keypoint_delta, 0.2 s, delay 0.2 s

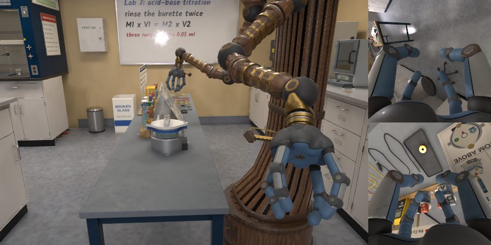R -79 325 2053, -19 98 9, -94 -15 -32, 45, tips 0 -32 178, 33 0 179, 0 32 178, -33 0 179. L 220 303 431, -22 67 -71, -62 46 64, 70, tips 0 45 179, 45 0 179, 0 -45 179, -45 0 179. Base. Camera 522, 0 28 96, 100 1 0

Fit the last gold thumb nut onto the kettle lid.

R518586520541496493543515463t500500500i500500500m500500500r500500500 L501500500497502503502498497t500500500i501500500m500500500r500500500 B500500500
